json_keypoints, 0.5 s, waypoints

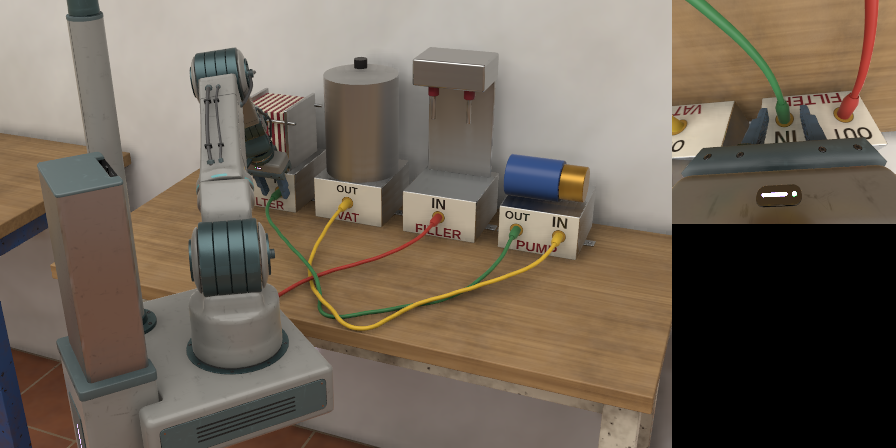R 400 632 61, 35 27 -90, -61 79 0, 44. Base. Camera -341 -1185 898, 40 81 -43, 89 -45 -3
{"arm": {"points": [357.4, 599.6, 168.3, 419.3, 606.8, 60.9, 380.1, 657.3, 60.7]}, "base": [0.0, 0.0, 0.000]}

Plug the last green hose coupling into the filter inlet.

{"arm": {"points": [316.2, 567.1, 245.4, 378.2, 574.2, 138.0, 338.9, 624.8, 137.8]}, "base": [0.1, 0.0, 0.000]}
